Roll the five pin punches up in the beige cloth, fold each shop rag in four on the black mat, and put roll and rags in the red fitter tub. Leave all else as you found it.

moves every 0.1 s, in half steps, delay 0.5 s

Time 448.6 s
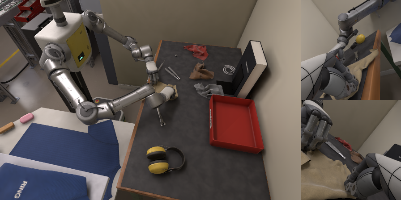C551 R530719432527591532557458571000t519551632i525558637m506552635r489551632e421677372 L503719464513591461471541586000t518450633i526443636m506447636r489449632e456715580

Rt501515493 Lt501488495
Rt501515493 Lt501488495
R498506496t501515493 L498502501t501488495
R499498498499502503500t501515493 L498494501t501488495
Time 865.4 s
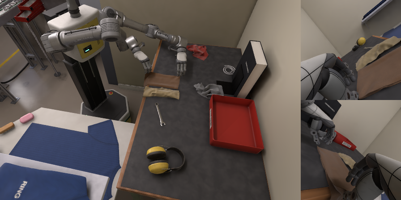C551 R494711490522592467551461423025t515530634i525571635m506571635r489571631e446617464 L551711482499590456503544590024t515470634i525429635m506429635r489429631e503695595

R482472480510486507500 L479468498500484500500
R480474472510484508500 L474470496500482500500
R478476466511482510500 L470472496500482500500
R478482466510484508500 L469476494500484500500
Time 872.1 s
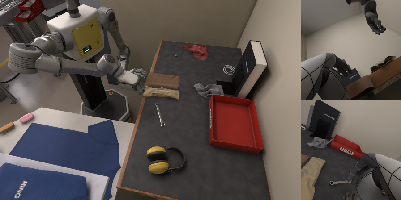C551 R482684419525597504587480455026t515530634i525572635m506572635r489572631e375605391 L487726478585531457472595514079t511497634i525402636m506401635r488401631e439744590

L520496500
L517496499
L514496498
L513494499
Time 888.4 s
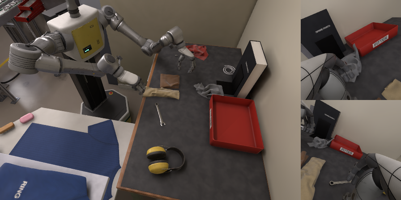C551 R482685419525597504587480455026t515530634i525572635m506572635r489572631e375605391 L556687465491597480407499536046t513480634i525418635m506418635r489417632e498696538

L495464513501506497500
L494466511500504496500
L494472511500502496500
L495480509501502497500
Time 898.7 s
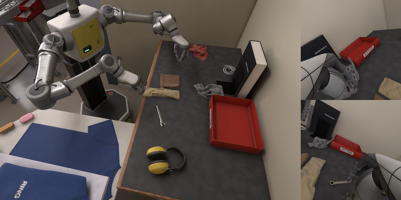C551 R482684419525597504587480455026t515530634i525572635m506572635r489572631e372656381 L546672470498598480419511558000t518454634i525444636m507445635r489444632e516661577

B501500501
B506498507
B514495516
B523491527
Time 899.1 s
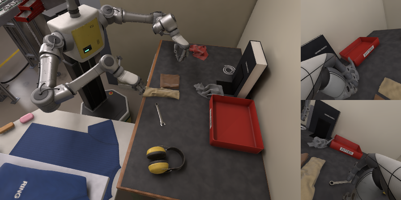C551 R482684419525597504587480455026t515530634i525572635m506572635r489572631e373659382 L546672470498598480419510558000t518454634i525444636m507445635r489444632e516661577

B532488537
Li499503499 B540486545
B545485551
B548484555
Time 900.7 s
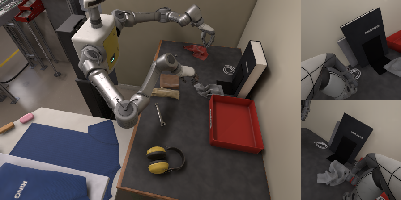C551 R559685436521597513598480494026t515530634i525572635m506572635r489572631e473659358 L597672508506598481403510520000t518454634i526444636m507445635r489444632e526661595

R507498497498496501500t500498500i500502500m500502500r500502500
R511490495497492499500t499495500i500505500m500505500r500505500
R514486492495488498500
R519484489492482497500
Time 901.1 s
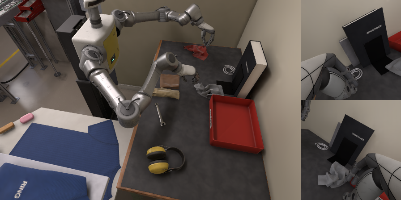C551 R558684437521597513598479494026t515530634i525572635m506572635r489572631e473659359 L596671509507598481403511520000t518454634i526444636m507445635r489444632e526661595

R531484486490478498500
R536486483488474499500 L498498501
R536486483488474497500
R535486484489474496500
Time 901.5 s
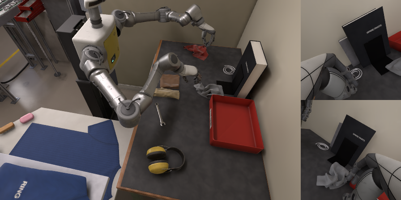C551 R561683436521597512598479500034t515526634i525576635m507576635r489576631e473658358 L597672509507598481403510520000t518454634i526444636m507445635r489444632e526661595

R535488486489472496500
R534490487489472496500
R534492487489474494500 Lt501497499
R534496487489474494500
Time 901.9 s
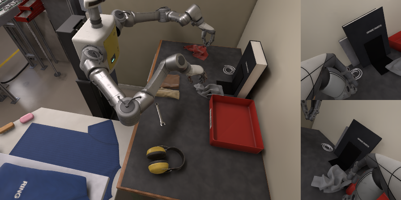C551 R569681432520598507596479520036t514525634i525577635m506577635r489577631e474653358 L597672509506598481403510520000t518454634i526444636m507445635r489444632e526661595

R533498490491472495500
R531498490492472493500
R528500489492474493500
R528504489494474492500
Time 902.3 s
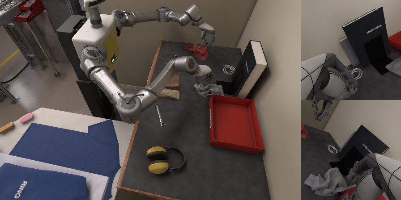C551 R578679428522598503587479544036t514525634i525577635m506577635r489577631e476649360 L597672509507598481403510520000t518454634i526444636m507445635r489444632e526661595

R529508491494472492500e520498515
R528510489496472491500
R528512489496472491500
R528518489496472491500
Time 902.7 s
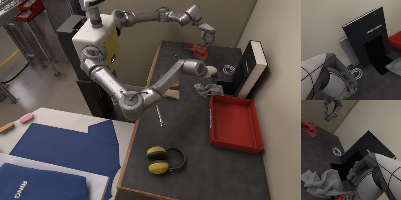C551 R585679426525597502577479560036t514525634i525577635m506577635r489577631e479647362 L597672509507598481403510520000t518454634i526444636m507445635r489444632e526661595

R528520489495472489500
R527522492495472489500
R525524493496472491500
R523526492498472490500
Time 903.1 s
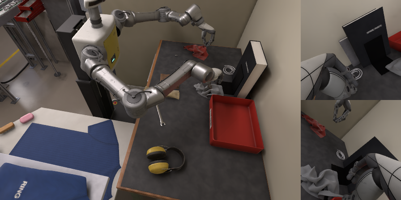C551 R592682424530595504561477576036t514525634i525577635m506577635r489577631e483648365 L597672509507598481403510520000t518454634i526444636m507445635r489444632e526661595

R519524494498476490500
R515520495497480493500
R512514497496486495500
R508510498498490496500
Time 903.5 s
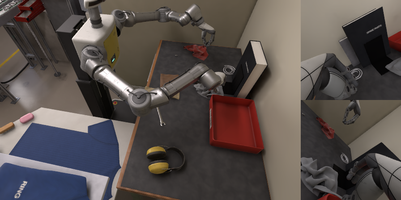C551 R599687422536593509542476588036t514525634i525577635m506577635r489577631e488653371 L597672509507598481403510520000t518454634i526444636m507445635r489444632e526661595

R502504499499494498500
hold
hold
hold
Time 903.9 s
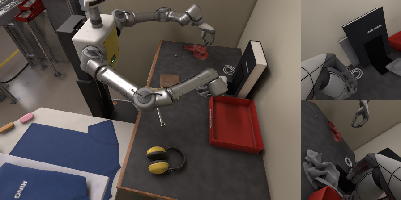C551 R603692421539591513526476593036t514525634i525577635m506577635r489577631e493657377 L597672509507598481403510520000t518454634i526444636m507445635r489444632e526661595

hold
R500500500t500502500i500498500m500498500r500498500
R504504500499500503500t500504500i500500501m500499500
R508506503499500507500t501509499i500497500m500498500
R511508504498498510500t500501500i500499500
R511508504497498508500t500498500
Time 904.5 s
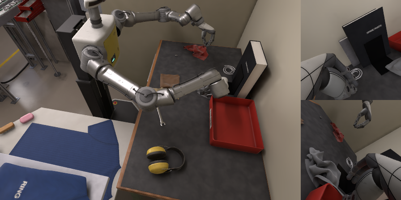C551 R604693421539591514523476594036t514525634i525577635m506577635r489577631e494657378 L597672509507598481403510520000t518454634i526444636m507445635r489444632e526661595

R509508505497498508500
R508506503498500505500
R503504503498500505500
R498510501
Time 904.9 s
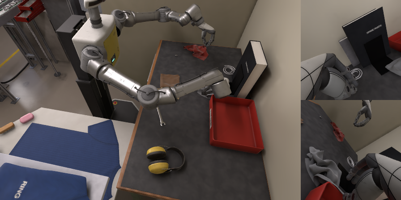C551 R606694421535593513524477595028t515531634i525575635m506575635r489575631e498656383 L597672509507598481403510520000t518454634i526444636m507445635r489444632e526661595

R498514501
R496518502
R496518502
R496516502
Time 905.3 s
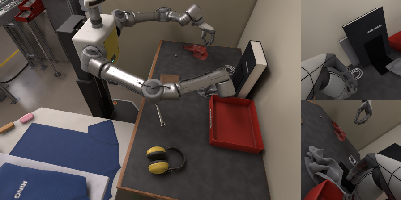C551 R608697422530595513524480595032t515527634i525575635m506575635r489575631e502655390 L597672509507598481403510520000t518454634i526444636m507445635r489444632e526661595

R496516502t500501500i500499500m500498500r500498500
R495508502i500501500m500499500
R495500504t500506499i500497500m500499500r500496500
R496496506t500501500i500499500m500499500r500499500
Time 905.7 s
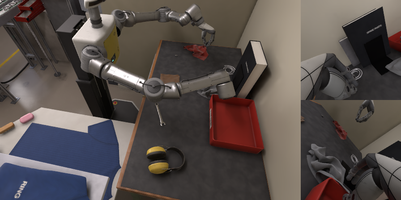C551 R608701422530595512524480595032t515527634i525575635m506575635r489575631e503657392 L597672509507598481403510520000t518454634i526444636m507445635r489444632e526661595

R495496509t500503500i500496500m500495500r500496500
R494498507t500502501i500496500r500496500
R496498506m500495500r500495500
R495492504t501504500i500496500m500497500
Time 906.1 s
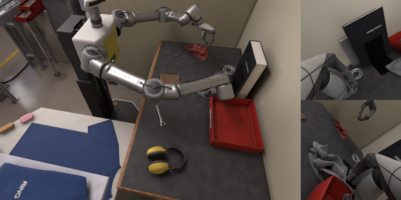C551 R609703422530595512524480595030t515528634i525575635m506573635r489573631e503658392 L597672509507598481403510520000t518454634i526444636m507445635r489444632e526661595

R495488504i500499500m500499500r500498500
R495488502t501511497i499495499m500497499
R495490502t500502500i500498500m500498500r500499500
R495490504t500503500m500499500r500497500e508488512
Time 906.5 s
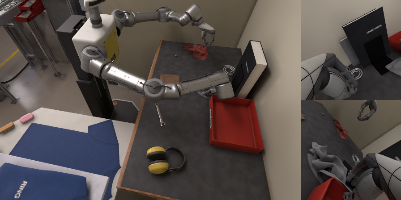C551 R609703424530595512524480595022t515531634i525570635m506568635r489568631e503658393 L597672509507598481403510520000t518454634i526444636m507445635r489444632e526661595

R497492508t500503499i500498499m500499499r500496500
R498492510t500507498i500496499m500497499r500495500
R499494512t500499500i500501500m500500501r500501500
R499496512t500503499i500499500m500499500r500499500
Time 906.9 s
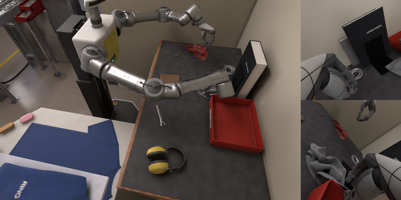C551 R609701424530595512524480595011t517539633i524566635m506565635r489566631e503657392 L597672509507598481403510520000t518454634i526444636m507445635r489444632e526661595

R497498512t500503500i500499500r500499500
R497498512t500506499i500497499
R497500512t500504499i500497500m500499500r500501500
R496504511t499492502i500502501m500502501r500504500
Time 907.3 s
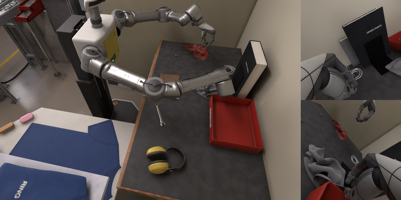C551 R609700426530595512524480595006t517541632i525563634m506564634r489562631e504656393 L597672509507598481403510520000t518454634i526444636m507445635r489444632e526661595

R496506506
R495504504r500503500
hold
hold
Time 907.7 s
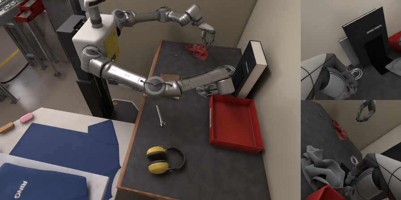C551 R610700429530595512524480595002t518545632i525562634m506563634r489561631e504656394 L597672509507598481403510520000t518454634i526444636m507445635r489444632e526661595

hold
hold
hold
R495496498
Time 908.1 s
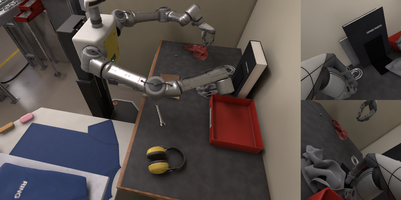C551 R610702430530595512524480595013t516536634i525564635m506565635r489566631e504657394 L597672509507598481403510520000t518454634i526444636m507445635r489444632e526661595

R493496499
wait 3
R498500505
R498504510
R498508510
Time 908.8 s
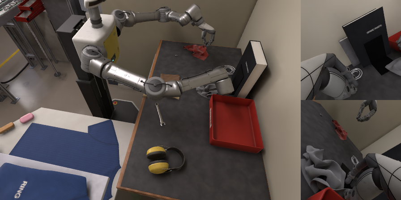C551 R609701429530595512524480595013t516536634i525564635m506565635r489566631e504657394 L597672509507598481403510520000t518454634i526444636m507445635r489444632e526661595

R496508506
R497504503 Lt501496499
hold
hold
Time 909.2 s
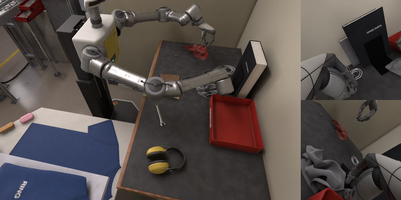C551 R610702431530595512524480595013t516536634i525564635m506565635r489566631e505657395 L597672509507598481403510520000t518454634i526444636m507445635r489444632e526661595

hold
Rt501504500i500498500m500497500r500497500
Rt501505500i500496500m500495500r500495500
Rt501505500r500495500
